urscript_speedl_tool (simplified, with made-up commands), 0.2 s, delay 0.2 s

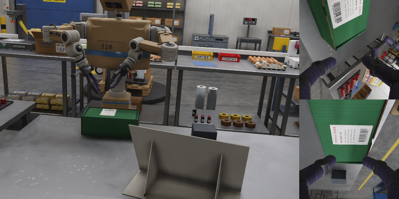R -252 464 1612, 50 87 -1, 2 0 100, 40, tips 0 -28 146, 0 28 147. L -189 462 1729, -51 65 -56, -1 -66 -75, 40, tips 0 29 146, 0 -28 147. Base. Camera 693, 2 30 95, 100 -6 0

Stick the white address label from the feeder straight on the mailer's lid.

halt
